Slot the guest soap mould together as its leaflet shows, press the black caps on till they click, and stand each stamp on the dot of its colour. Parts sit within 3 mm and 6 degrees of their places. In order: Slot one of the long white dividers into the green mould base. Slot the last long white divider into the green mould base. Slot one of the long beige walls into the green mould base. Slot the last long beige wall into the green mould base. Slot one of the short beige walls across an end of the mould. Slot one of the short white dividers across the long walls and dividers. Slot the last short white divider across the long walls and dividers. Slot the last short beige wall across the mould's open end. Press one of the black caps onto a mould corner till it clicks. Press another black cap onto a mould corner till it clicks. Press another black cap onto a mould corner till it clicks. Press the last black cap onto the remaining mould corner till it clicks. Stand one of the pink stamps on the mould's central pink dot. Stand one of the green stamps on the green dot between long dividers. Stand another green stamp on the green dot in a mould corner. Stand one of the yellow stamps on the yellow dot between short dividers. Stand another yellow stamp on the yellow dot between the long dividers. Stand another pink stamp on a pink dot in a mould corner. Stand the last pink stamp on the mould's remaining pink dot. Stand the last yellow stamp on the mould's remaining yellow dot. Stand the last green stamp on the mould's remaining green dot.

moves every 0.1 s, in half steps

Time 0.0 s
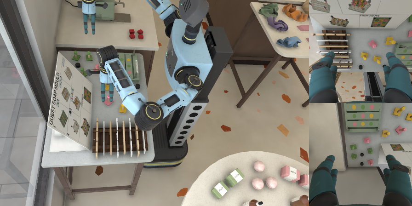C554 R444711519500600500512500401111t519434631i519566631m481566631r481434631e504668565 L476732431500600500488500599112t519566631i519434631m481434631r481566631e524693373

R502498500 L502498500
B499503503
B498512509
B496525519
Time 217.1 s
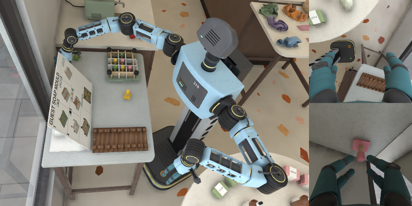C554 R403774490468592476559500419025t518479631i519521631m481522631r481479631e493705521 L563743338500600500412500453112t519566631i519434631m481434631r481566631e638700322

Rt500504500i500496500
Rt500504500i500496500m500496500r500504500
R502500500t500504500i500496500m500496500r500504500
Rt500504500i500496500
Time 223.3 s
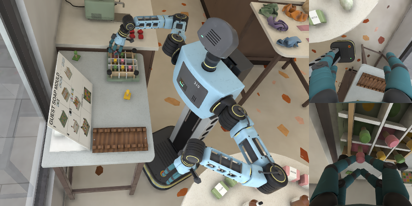C554 R473767531462592486532499405014t518485630i519515630m481506630r481495630e569716553 L564743338500600500412500453112t519566631i519434631m481434631r481566631e637700322

R500512500
R502514500e493486503
R502514500e497482504
R502514500e493476505
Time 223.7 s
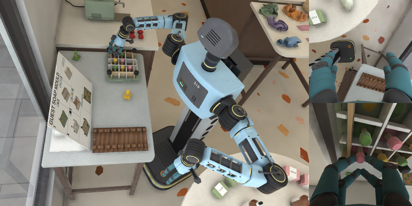C554 R473770531462592486532499405014t518485630i519515630m481506630r481495630e568714554 L564743338500600500412500453112t519566631i519434631m481434631r481566631e637700322

R502508500500500500500
hold
hold
hold
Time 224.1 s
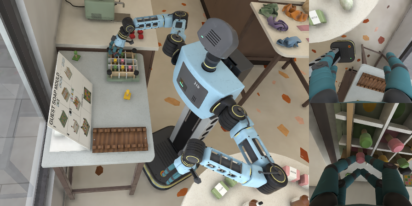C554 R473771531462592486532499405015t518484630i519515630m481506631r481494631e568712554 L564743338500600500412500453112t519566631i519434631m481434631r481566631e637700322

Rt500506498i500488496m500489495r500511495
Rt500501499i500498499m500498499r500502499
R500500500t500498500i500502500m500502500r500498500
Rt500496500i500504500m500504500r500496500
Rt500494500i500506500m500509500r500491500
Rt500493501i500506500m500512500r500488500
R502498500t500498501i500502500r500489500
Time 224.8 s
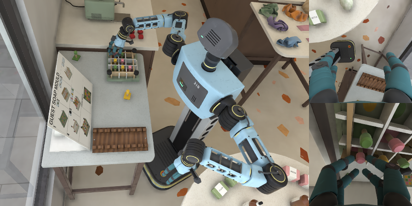C554 R473771531462592486532499405026t518478630i519521631m481513631r481487631e568712554 L564743338500600500412500453112t519566631i519434631m481434631r481566631e637700322

Rt500501501
R502486498t500501500i500501500m500505500r500494500
R502462498
R509442483500488500500t500499500
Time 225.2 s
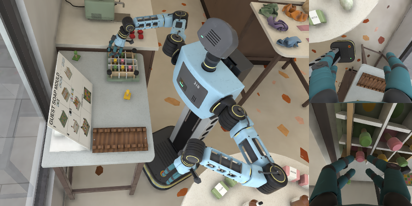C554 R473769531462592486532499405027t518478631i519522631m481521631r481479631e568712554 L564743338500600500412500453112t519566631i519434631m481434631r481566631e637700322

R519430459500468498500m500502500e502494500
R529438434503446496500e496498501
R539456415503426496500
R542476408503414496500
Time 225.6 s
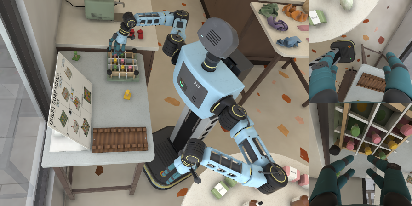C554 R477759522468592479553500415029t518478631i519523631m481523631r481477631e568711554 L564743338500600500412500453112t519566631i519434631m481434631r481566631e637700322

R540490405503408496500e466496507
R540496407503408496500e456498507
R538498409505408497500e444500507
R537500411505408497500e440496508
